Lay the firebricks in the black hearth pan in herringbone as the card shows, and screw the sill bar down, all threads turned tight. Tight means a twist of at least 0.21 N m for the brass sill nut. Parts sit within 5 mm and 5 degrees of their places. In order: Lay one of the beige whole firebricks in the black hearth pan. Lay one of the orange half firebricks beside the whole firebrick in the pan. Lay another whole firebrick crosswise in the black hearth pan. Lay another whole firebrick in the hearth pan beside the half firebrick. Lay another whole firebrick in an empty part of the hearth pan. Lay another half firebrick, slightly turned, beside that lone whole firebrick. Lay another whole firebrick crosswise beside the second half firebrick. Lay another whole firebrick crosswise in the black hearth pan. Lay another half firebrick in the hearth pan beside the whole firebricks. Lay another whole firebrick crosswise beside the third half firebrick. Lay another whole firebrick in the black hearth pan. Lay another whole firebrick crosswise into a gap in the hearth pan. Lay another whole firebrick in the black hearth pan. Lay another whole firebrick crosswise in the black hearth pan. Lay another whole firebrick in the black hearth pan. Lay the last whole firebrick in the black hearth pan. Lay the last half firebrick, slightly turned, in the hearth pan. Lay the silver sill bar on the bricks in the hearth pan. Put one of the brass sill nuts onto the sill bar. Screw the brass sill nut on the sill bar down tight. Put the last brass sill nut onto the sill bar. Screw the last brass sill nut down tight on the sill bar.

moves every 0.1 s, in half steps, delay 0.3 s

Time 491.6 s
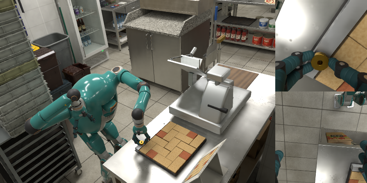C534 R393732514500600500555500584126t500425646i512574647m488574647e329709500 L473785525500600500591500459022t500520645i512481646m488481646e483729599

L500500500500614500500
L500500500500614500500
L500500502500614500500
L500500502500614500500
L500500502500612500500
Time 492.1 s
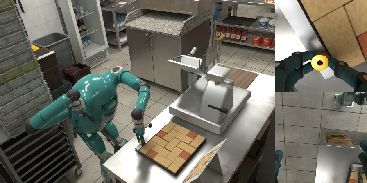C534 R393732514500600500555500584126t500425646i512574647m488574647e329709500 L472785525500600500506500400021t500519645i512481646m488481646e483729599

L500500502500614500500
L502500500500614500500
L502500500500614502500
L502498502500614502500
L502500502500614500500
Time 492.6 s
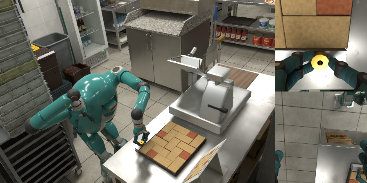C534 R393732514500600501555500584126t500425646i512574647m488574647e329709500 L472785525500600500415500448021t500519645i512481646m488481646e483729599

L502500500500614500500
L502498500500614500500
L502500500500614500500
L502500500500614502500
L502500500500614502500
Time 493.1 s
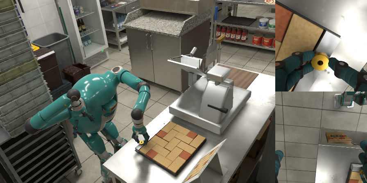C534 R393732514500600500555500584126t500425646i512574647m488574647e329709500 L472785526500600500414500551021t500520645i512481646m488481646e483729599

L502500500500604500500t500493498i500505499m500504499
L500500500500562500500t500498500i500502500m500501500
L500500500500508500500t500501500i500499500m500499500
L500500500500450500500t500502500i500498500m500498500
L498500500500408500500t500503500i500497500m500497500
